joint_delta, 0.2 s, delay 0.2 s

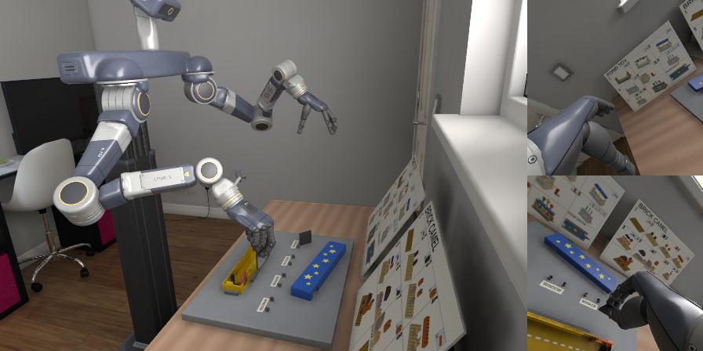R joints 81 49 -103 109 19 -62 45, 475 -271 119, 7 -1 -100, 99 -12 7, 0, tips 15 38 124, 24 52 126, 7 52 125, -10 43 56, -22 42 51. L joints 49 65 -55 107 46 -99 33, 514 234 326, 0 0 -100, -100 0 0, 96, tips 15 12 123, 21 -106 124, 4 -106 125, -13 -107 122, -28 -104 102. Torso joints 622. Base. Camera 769 -1037 579, -33 90 -30, 94 33 -5

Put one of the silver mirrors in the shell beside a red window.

R571614433508683662317500t502514495i498493497m499493496r500500500l501500500 L500499499500499501500500 B500500500
